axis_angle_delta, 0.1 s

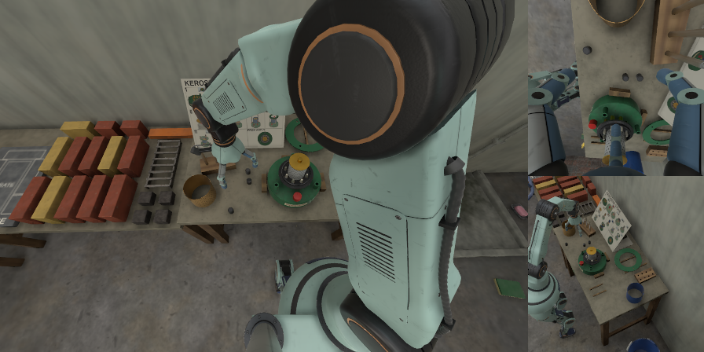R 357 312 195, 0 -2 -100, 93 -36 0, 126, tips 0 -71 147, 61 35 147, -61 35 147. Base. Head 0 62. Camera 35 210 747, 46 0 -89, 0 -100 0

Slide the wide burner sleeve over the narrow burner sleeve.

position: -0.7 5.0 -1.9; rotation: 1.00 -0.05 0.00 0.8; gripper: 12.6; thumb: 0.0 0.0 0.0; index: 0.0 0.0 0.0; middle: 0.0 0.0 0.0
base: 0.0 0.0 0.0
head: -0.1 -0.2
